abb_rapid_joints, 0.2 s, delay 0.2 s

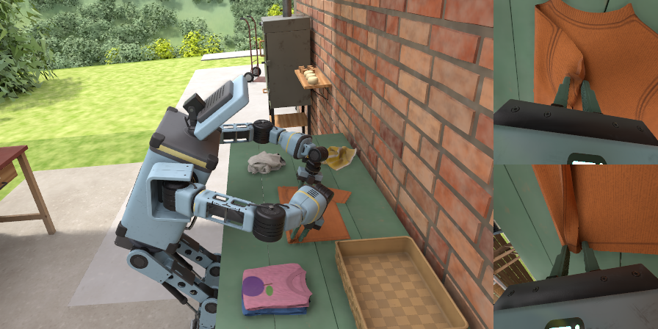R joints 111 30 -94 81 -75 97 -37, 484 -171 804, -46 0 -89, 89 -1 -46, 25. L joints 115 19 -98 64 104 -95 -46, 552 143 809, -37 1 -93, 93 0 -37, 22. Torso joints 364. Base. Camera 343 -1319 1717, -2 89 -45, 100 -2 -9
T_ROB_R: MoveAbsJ [111.1,30.0,-94.4,81.3,-74.8,97.0,-37.5], vmax, fine, tool0;
T_ROB_R: g_MoveTo 24.6;
T_ROB_L: MoveAbsJ [114.6,19.1,-97.5,63.5,104.2,-95.3,-45.8], vmax, fine, tool0;
T_ROB_L: g_MoveTo 22.5;
Set_torso [364.1];
Set_base [0.0,0.0,0.0];

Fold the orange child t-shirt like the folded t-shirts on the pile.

T_ROB_R: MoveAbsJ [111.8,29.2,-94.1,79.5,-74.4,98.0,-38.3], vmax, fine, tool0;
T_ROB_R: g_MoveTo 30.4;
T_ROB_L: MoveAbsJ [115.0,18.1,-97.2,61.1,104.3,-96.3,-47.1], vmax, fine, tool0;
T_ROB_L: g_MoveTo 33.8;
